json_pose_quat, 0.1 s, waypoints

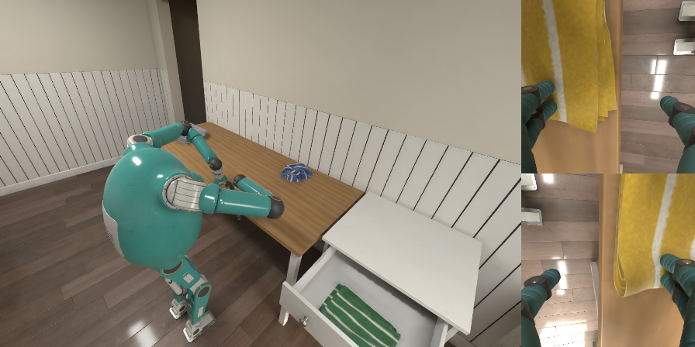R 395 -113 813, 19 1 -98, 98 9 19, 106, tips 0 -60 146, 12 62 147, -12 64 146. L 400 107 812, 19 -2 -98, -98 7 -19, 110, tips 0 64 145, 12 -63 147, -12 -63 147. Base. Camera -255 -828 1666, 62 59 -52, 71 -70 5
{"right": {"position": [0.395, -0.113, 0.813], "rotation": [0.069, 0.672, 0.735, 0.067], "gripper": 0.106, "thumb": [0.000, -0.060, 0.146], "index": [0.012, 0.062, 0.147], "middle": [-0.012, 0.064, 0.146]}, "left": {"position": [0.400, 0.107, 0.812], "rotation": [0.062, -0.677, 0.730, -0.070], "gripper": 0.110, "thumb": [0.000, 0.064, 0.145], "index": [0.012, -0.063, 0.147], "middle": [-0.012, -0.063, 0.147]}, "base": [0.000, 0.000, 0.000]}

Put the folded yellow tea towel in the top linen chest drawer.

{"right": {"position": [0.395, -0.113, 0.811], "rotation": [0.067, 0.672, 0.735, 0.065], "gripper": 0.109, "thumb": [0.000, -0.064, 0.146], "middle": [-0.012, 0.061, 0.147]}, "left": {"position": [0.401, 0.107, 0.810], "rotation": [0.063, -0.677, 0.730, -0.070], "thumb": [0.000, 0.064, 0.146], "middle": [-0.012, -0.062, 0.147]}}
